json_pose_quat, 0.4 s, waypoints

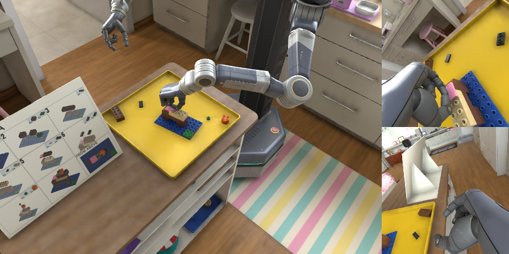R 520 -332 165, 21 79 -57, 97 -25 0, 23, tips 15 20 125, 15 73 125, 7 44 74, -10 41 66, -22 39 59. L 560 -2 75, 17 3 -98, -20 98 0, 0, tips 17 -41 106, 19 -50 107, 7 -45 63, -10 -43 56, -22 -42 51. Base. Camera 1109 572 916, -49 -42 -77, -68 73 3
{"right": {"position": [0.520, -0.332, 0.165], "rotation": [0.283, -0.702, -0.541, -0.367], "gripper": 0.023, "thumb": [0.015, 0.020, 0.125], "index": [0.015, 0.073, 0.125], "middle": [0.007, 0.044, 0.074], "ring": [-0.010, 0.041, 0.066], "little": [-0.022, 0.039, 0.059]}, "left": {"position": [0.560, -0.002, 0.075], "rotation": [0.089, -0.102, 0.991, 0.008], "gripper": 0.000, "thumb": [0.017, -0.041, 0.106], "index": [0.019, -0.050, 0.107], "middle": [0.007, -0.045, 0.063], "ring": [-0.010, -0.043, 0.056], "little": [-0.022, -0.042, 0.051]}, "base": [0.000, 0.000, 0.000]}

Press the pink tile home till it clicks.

{"right": {"middle": [0.006, 0.044, 0.073], "little": [-0.021, 0.039, 0.059]}, "left": {"position": [0.560, -0.002, 0.056], "thumb": [0.018, -0.040, 0.105], "middle": [0.006, -0.045, 0.061], "ring": [-0.010, -0.044, 0.055], "little": [-0.021, -0.042, 0.050]}}
